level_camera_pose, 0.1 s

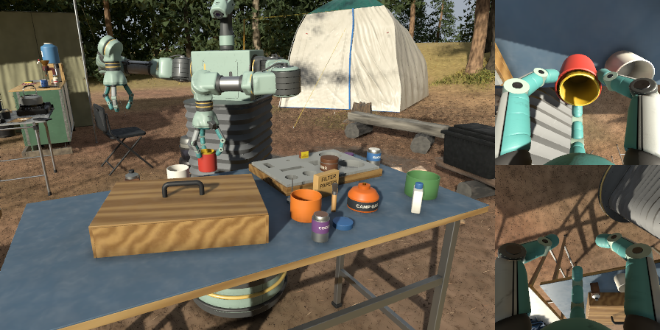R -547 223 1471, 0 100 0, 93 0 -37, 60, tips 0 -38 146, 33 19 147, -33 19 147. L -149 346 1193, 1 100 0, -62 0 -79, 61, tips 0 39 146, 32 -18 146, -34 -20 146. Base. Camera 462, -1 32 95, 100 2 0
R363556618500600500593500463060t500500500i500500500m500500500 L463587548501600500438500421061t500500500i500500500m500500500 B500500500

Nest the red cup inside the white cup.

Ri500500499m500500499 L455575546501600500438501421046t500484495i481511493m521513493
